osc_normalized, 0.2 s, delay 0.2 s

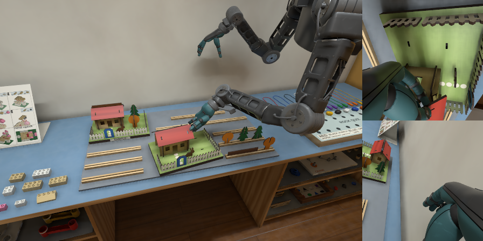R 459 -160 356, 0 0 -100, 100 0 0, 96, tips 15 -12 123, 21 106 124, 4 106 125, -13 107 122. L 463 259 144, 52 84 -15, -36 37 85, 0, tips 17 -41 123, 22 -55 122, 4 -54 120, -10 -40 67. Base. Camera 310 996 705, 21 -80 -57, -97 -26 0

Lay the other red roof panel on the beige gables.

[0.000, 0.000, 0.000, 0.000, 0.000, 0.000, -1.00, 0.000, 0.000, 0.000, 0.000, 0.000, 0.000, 0.000, 0.000, 0.000, 0.000, 0.000, 0.000, 0.011, -0.008, -0.016, 0.022, 0.009, 0.016, 0.99, 0.000, 0.000, 0.000, 0.000, 0.000, 0.000, 0.000, 0.000, 0.000, 0.000, 0.000, 0.000, 0.000, 0.000, 0.000]
